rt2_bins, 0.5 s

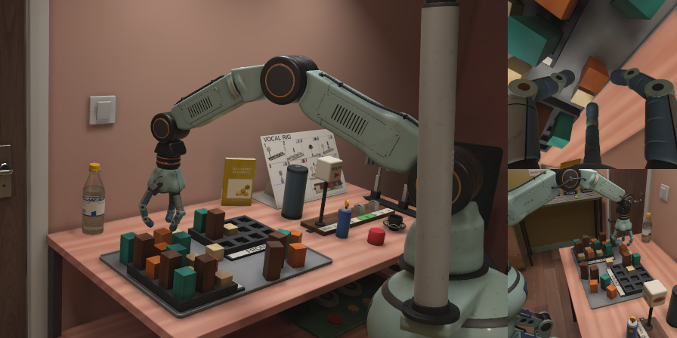R 623 64 85, 0 0 -100, 100 -10 0, 51, tips 0 -33 146, 29 17 146, -29 17 146. Base. Camera -327 1061 646, 55 -79 -28, -80 -59 11

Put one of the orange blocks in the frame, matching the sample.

0 128 128 115 128 128 130 167 128 130 128 126 127 128 130 127 128 128 128 128
